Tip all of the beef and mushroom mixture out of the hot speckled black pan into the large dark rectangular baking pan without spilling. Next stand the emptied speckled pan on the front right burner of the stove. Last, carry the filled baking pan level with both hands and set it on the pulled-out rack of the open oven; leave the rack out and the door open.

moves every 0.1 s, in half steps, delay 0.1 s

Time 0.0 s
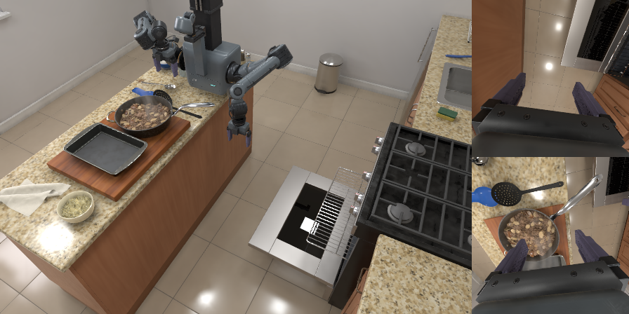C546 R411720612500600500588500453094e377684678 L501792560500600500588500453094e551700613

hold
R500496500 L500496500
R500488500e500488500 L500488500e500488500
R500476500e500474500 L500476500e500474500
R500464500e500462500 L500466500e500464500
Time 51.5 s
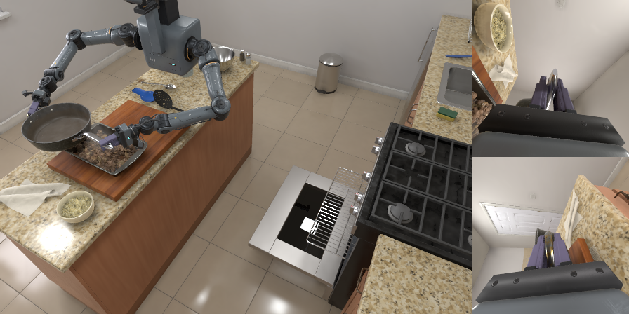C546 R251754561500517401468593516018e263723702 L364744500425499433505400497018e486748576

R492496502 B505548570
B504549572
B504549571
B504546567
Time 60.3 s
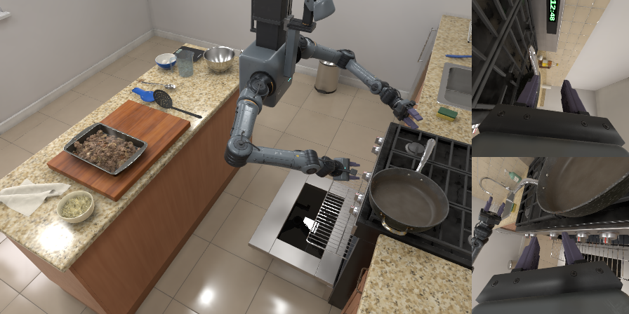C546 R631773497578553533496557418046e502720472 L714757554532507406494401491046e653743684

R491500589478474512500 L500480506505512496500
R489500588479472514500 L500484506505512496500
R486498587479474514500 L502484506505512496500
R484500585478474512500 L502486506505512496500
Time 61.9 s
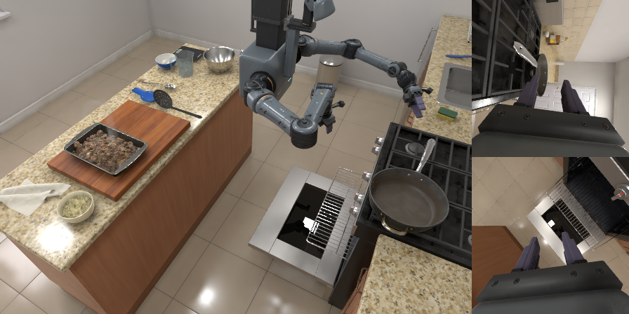C546 R607775571521595524556508418046e568701486 L715745559501519402479404481046e658727682

R456504574479472514500e587420599 L504490505505510496500
R454504575479472514500e581440607 L505492505505508496500
R450504574478474512500e571440615 L505492503503508497500
R447504570480474512500e558448621 L505494505504508499500
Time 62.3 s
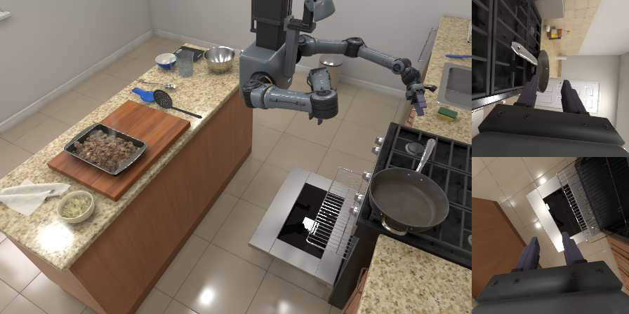C546 R597776587507599510572502430046e586686510 L716743560494522403476405480046e659723679

R449506564480476512500e549470613 L505494503504508499500
R467504540488484508500e530490571
R489500513e508496523 L500500500502502499500
hold
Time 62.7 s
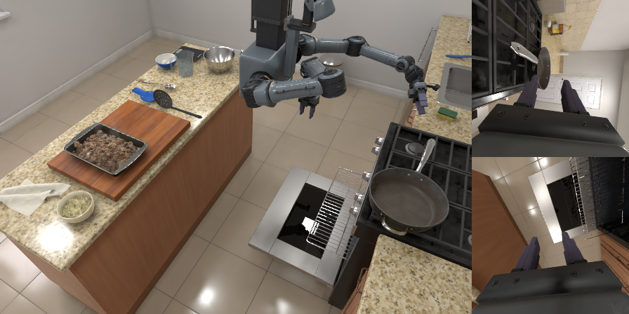C546 R590776596501600501580500439046e593681526 L717742561491524403474406479046e660721677

hold
L501500502 B499500499
B494499493
B486497482
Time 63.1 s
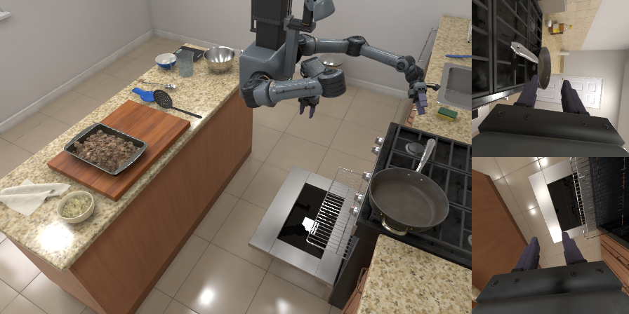C546 R589776596501600501579500439046e591681526 L716742559490524404474406479046e659721676

B475495470
B465494458
B457493448
B451492439
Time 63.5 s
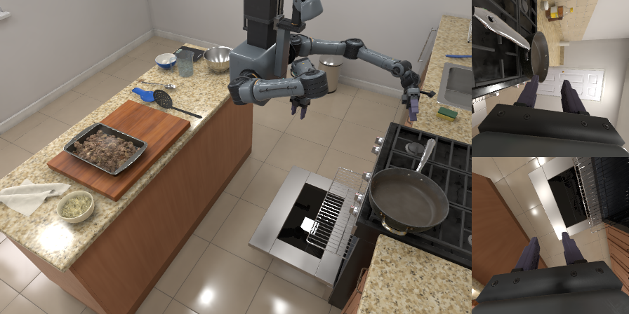C546 R573776595501600501571500429046e566682525 L694742543478524406472406482046e652721665

B445492433
B441492428
B439491425
B438491424
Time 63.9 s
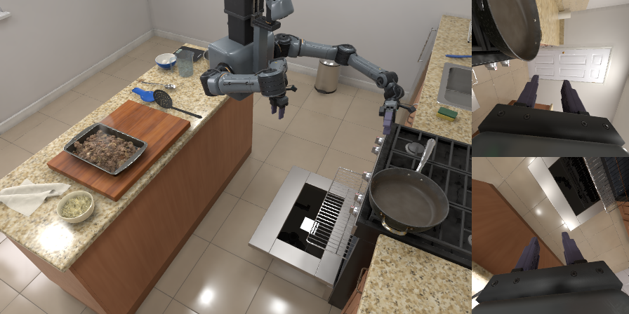C546 R544776597502600501554500416046e522682531 L651742521458524413469406489046e637721649

B440492426
B443492431
B448492437
B455493444
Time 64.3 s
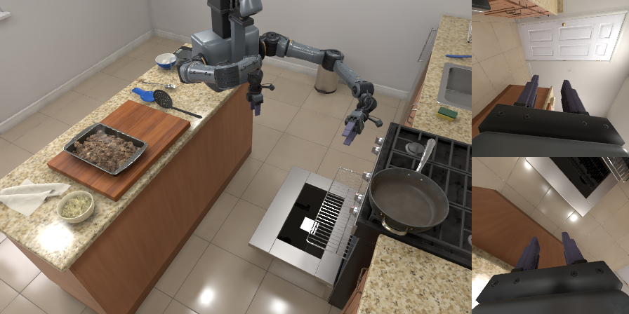C546 R516776606502600501535500406046e481682546 L605742508440524423467406496046e619721637

B463494453
B471495464
B481497476
B491498489
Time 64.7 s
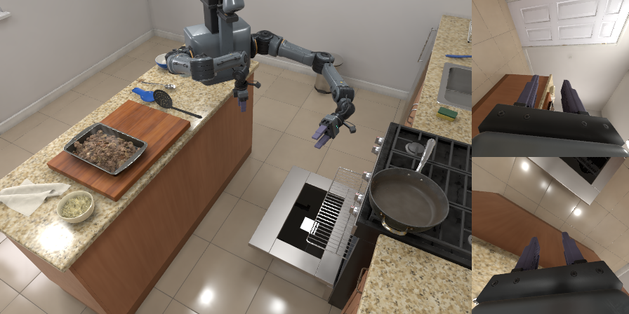C546 R502776614502600500523500403046e461681557 L578743506432524431467406500046e608721632

B496497494
B495492487
B489485475
B482477462
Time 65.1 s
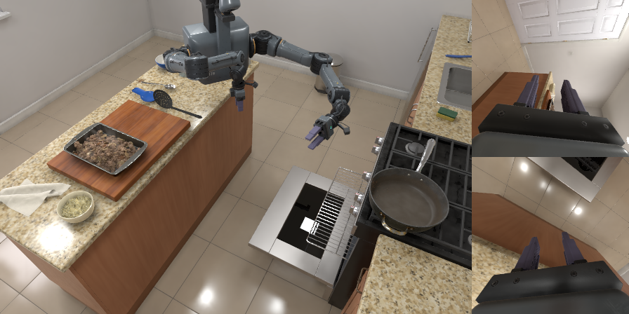C546 R497776613502600500519500402046e452681559 L569742503429524434466406501046e603721628

B476471452
B471466443
B467462435
B465459430
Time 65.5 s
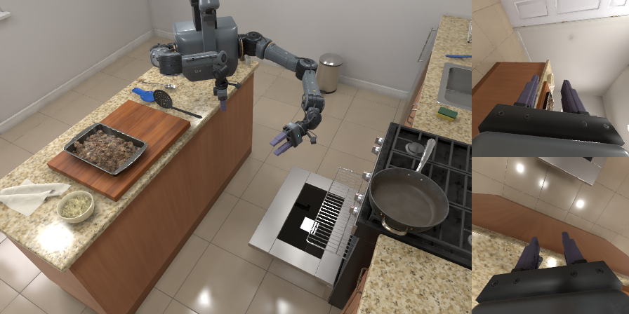C546 R471776616502600500502500400046e418681571 L523742495419524447467406507046e577721612

B463457426
B462456424
B462457425
B464458427
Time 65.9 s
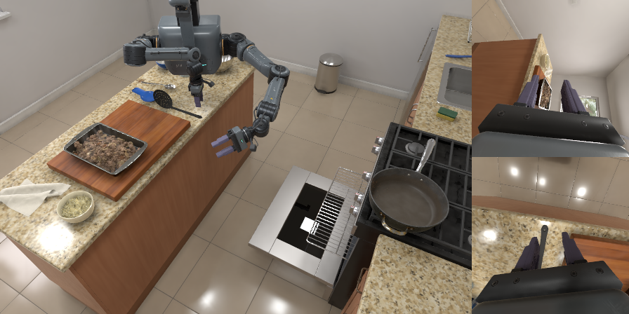C546 R437776627502600499479500402046e375682595 L460742497409524467470406514046e540721599

B466460431
B469464437
B473468445
B478473455
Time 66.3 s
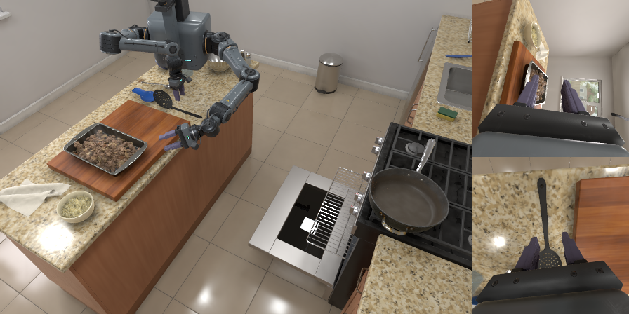C546 R411776642502600499461500408046e344682623 L408742511404524485473406520046e507721594

B484480466
B489487476
B495493488
hold
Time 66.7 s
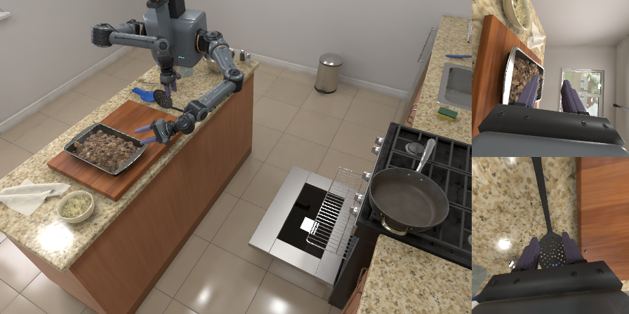C546 R402776650502600499454500411046e334682635 L388742519403524493475406522046e493721594

hold
hold
hold
hold
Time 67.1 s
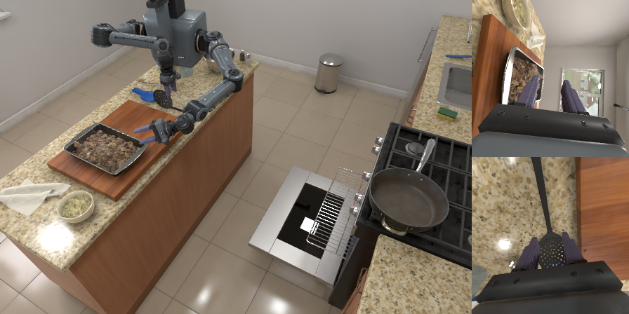C546 R402776649502600499454500411046e334681635 L389742518403524493475406522046e494721594

hold
R503534503500500500486 L505518528
R506570507501502502500 L511536557
R509590510 L518546572
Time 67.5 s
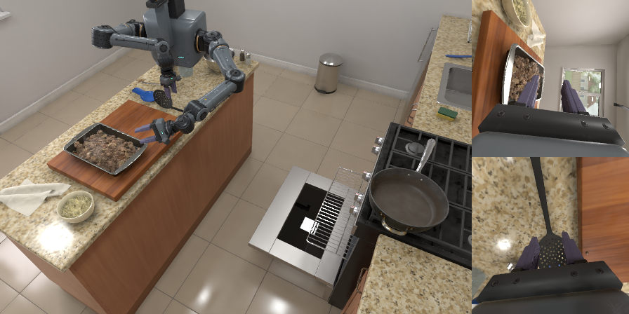C546 R403784650501600499453500412046e337686633 L390746524403525492474406522046e499724597

R506594509501502502500 L516544574498500499500
R503580503 L513540569
R501558502 L511536561
R498540501 L509530549500500500500
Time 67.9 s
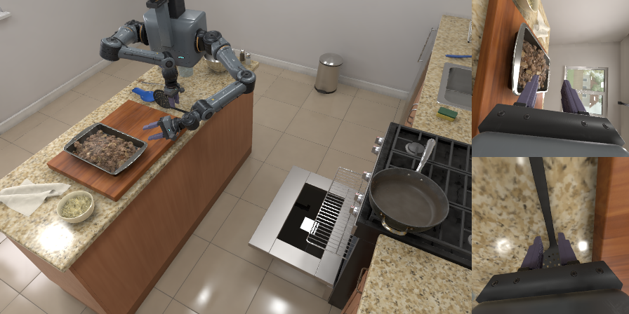C546 R404801651500600500452500412032e342698629 L393755539404525492474406523046e511729604

R499528498 L506522538
R500518500 L503512520
R500510500
hold
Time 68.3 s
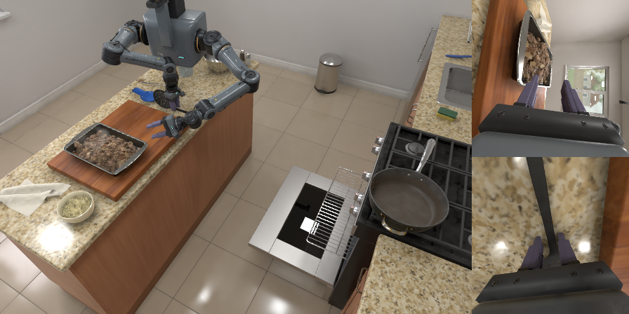C546 R404806651500600500452500412032e343702629 L394758544404525492474406523046e514730607

L500500500
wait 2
R496504499
R489506499500500500468
hold
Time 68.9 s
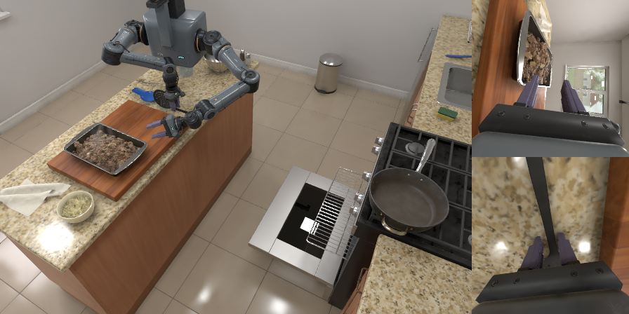C546 R404806651501600500453500412031e342702629 L394758544404525492474406523046e514730607

hold
hold
hold
hold
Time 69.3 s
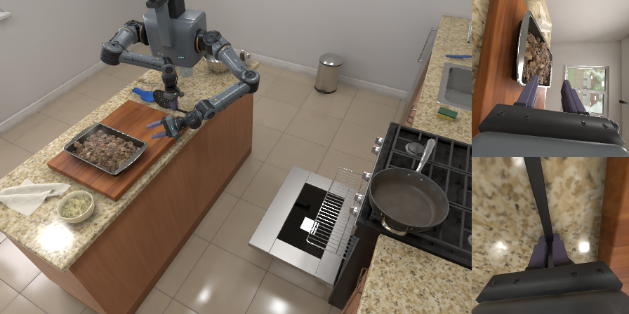C546 R403806651500600500452500412015e342701629 L394758544404525492474406523046e514730607

hold
R499496502
R497480503
R497454497
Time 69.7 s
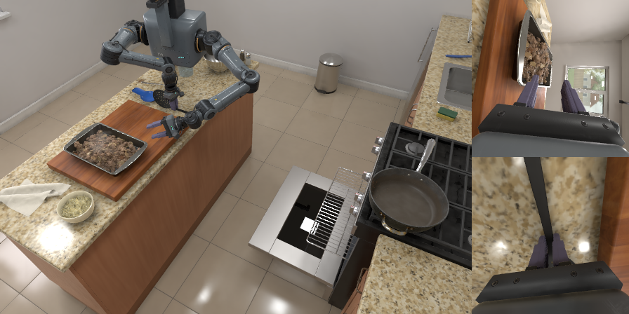C546 R402804651500600500453500412015e341700629 L394758544404525492474406523046e514730607

R495432489
R486416481e466434520
R479414477
R483444484
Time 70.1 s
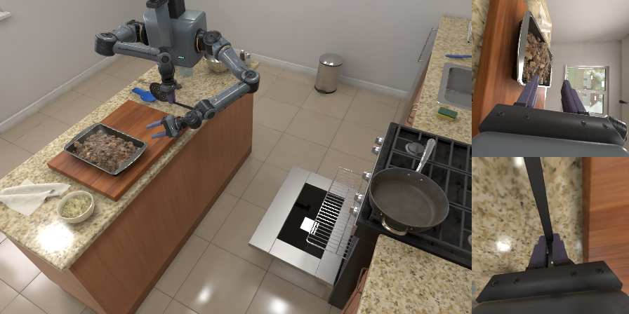C546 R399787647500600499453500412015e334688633 L394758544404525492474406523046e514730607

hold
hold
hold
hold
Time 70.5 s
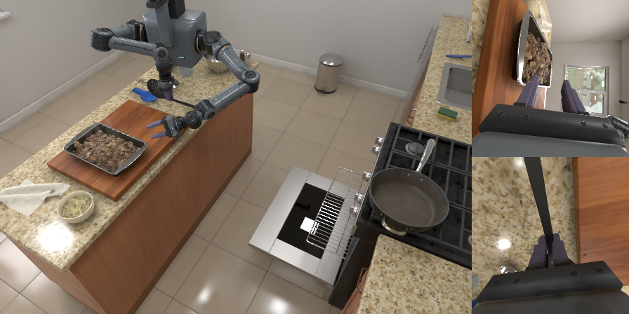C546 R399785647500600500453500412015e332686634 L394758544404525492474406523046e514730607

hold
R464484468488508495500
R427466437476514488500
R413460424471516485500
R420462420471518485500
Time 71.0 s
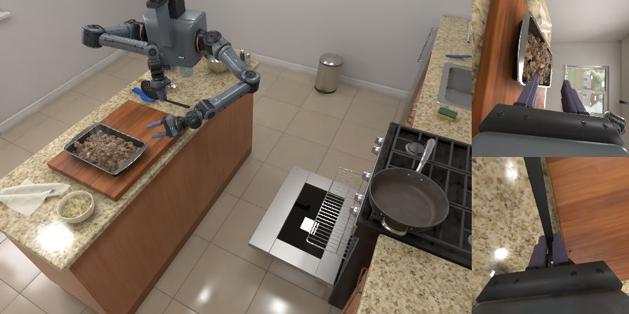C546 R386779636507599485445491417015e314683641 L394758544404525492474406523046e514730607

R431460413469518484500e394494568
R434458408467518484500
R436458403467520484500
R444458399469520484500
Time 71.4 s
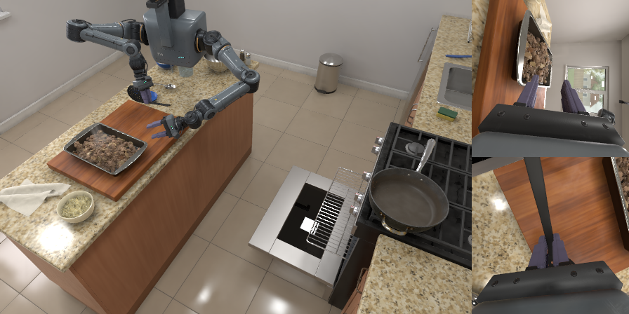C546 R370769613516589458430480431015e292684656 L394758544404525492474406523046e514730607

R451458395469518484500e447522550
R455454394467518484500e461520540
R460452393467518484500e469524529
R464452392469518484500e478526518
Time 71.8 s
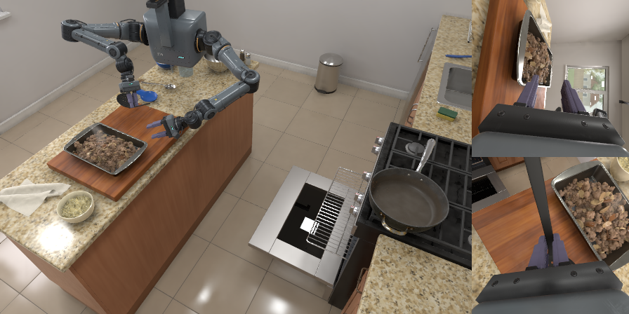C546 R361760592518576438420474445015e283689665 L394758544404525492474406523046e514730607

R468452389469518484500e484526511
R470454388467518484500e492528500
R471458388466520482500e498528492
R473462387466520482500
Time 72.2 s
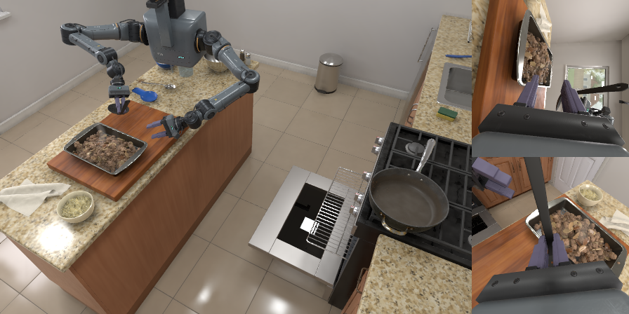C546 R353750568516557419411474464015e281695666 L394758544404525492474406523046e514730607

R475470385466518482500
R476478382466518482500
R479486384466518482500e527544455
R482492382466518482500e541540445
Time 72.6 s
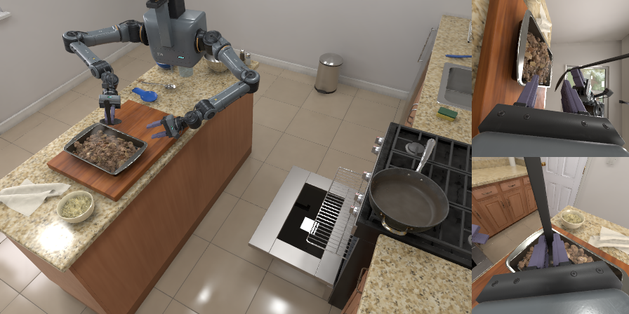C546 R347745542509534406404479484015e284704659 L394758544404525492474406523046e514730607

R488492381467518484500
R493492384467518484500
R498492385469518484500
R502494385469516484500
